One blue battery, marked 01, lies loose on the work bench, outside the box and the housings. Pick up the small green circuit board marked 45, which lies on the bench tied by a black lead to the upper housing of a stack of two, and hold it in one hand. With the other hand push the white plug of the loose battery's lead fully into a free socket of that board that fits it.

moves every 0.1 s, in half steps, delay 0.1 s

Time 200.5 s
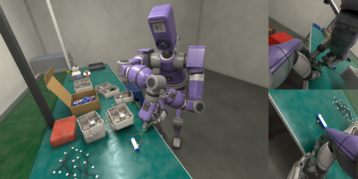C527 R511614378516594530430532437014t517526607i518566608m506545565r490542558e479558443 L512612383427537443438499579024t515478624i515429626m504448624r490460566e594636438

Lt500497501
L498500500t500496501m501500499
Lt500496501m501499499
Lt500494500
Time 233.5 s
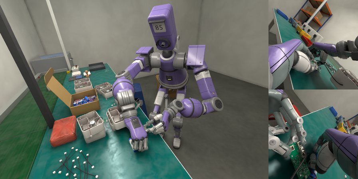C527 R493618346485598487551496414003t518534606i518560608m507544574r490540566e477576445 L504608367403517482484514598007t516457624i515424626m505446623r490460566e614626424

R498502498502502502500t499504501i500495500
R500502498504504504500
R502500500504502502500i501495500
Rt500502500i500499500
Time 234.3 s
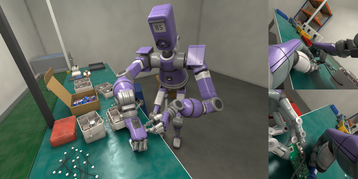C527 R493618346484598489550499413000t517539607i519556608m507544574r490540566e478575444 L504608367403517482484514598007t516457624i515424626m505446623r490460566e614626424

Rt500500499i500498499
Rt501502498i501496498m500500498r500500498
Rm500500497r500500497
Rm500500497
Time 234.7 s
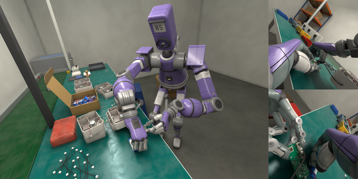C527 R493618346484598489550499413000t517539607i519555608m507544573r490540565e478575444 L504608367403517482484514598007t516457624i515424626m505446623r490460566e614626424

Rm500500497r500500497
hold
Rm500500497r500501498
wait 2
R500496500
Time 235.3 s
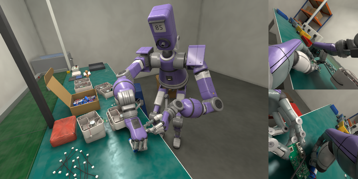C527 R493618346484598489550499413000t517539606i519555608m507544569r490541561e478575444 L504608367403517482484514598007t516457624i515424626m505446623r490460566e614626424

R502490500
R502480502502502500500
R502472502502502498500
R502468502502502494500
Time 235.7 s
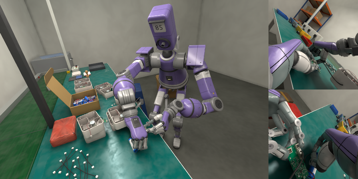C527 R493616346484598490549499413000t517539607i519555608m507544568r490541561e478574444 L504608367403517482484514598007t516457624i515424626m505446623r490460566e614626424

R502468504503504492500
R502468506503504490500
R503470508503506490500
R503472510505506488500 L500500498502504502500
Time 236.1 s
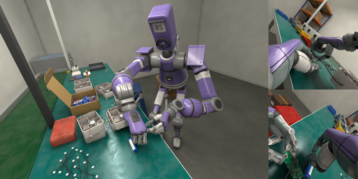C527 R494610347489599492547498412000t517539607i519555608m507544568r490541561e478571444 L504608367403517482484514598007t516457624i515424626m505446623r490460566e614626424

R505474514507508484500 L500498496506506504500
R507476518507508482500 L500496494508508503500
R507480522509508481500 L498496494508510503500
R507484522509510479500 L497496492508510503500
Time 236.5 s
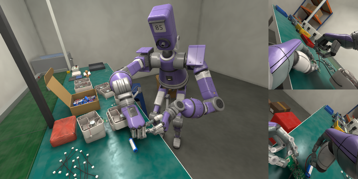C527 R496604350500600497542497409000t517539607i519555608m507544568r490541561e476570445 L504608366402516486488510599007t516457624i515424626m505446623r490460566e615625422

R510488523509510477500 L499498492508510505500
R508492524509510477500 L500498494508510505500
R506494524509510477500 L500498494508508503500
R507498522509510477500e477508518 L500498494508508503500
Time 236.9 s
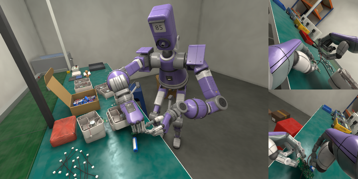C527 R498601355515599502535497406000t517539607i519555608m507544568r490541561e471571447 L503607365401513495495504600007t516457624i515424626m505446623r490460566e617621419

R506502524509510477500 L499496492508510503500
R505508522509508481500 L497498492508510503500
R507514522507506486500 L497496492508510505500
R505512516503504490500 L500498496506506504500
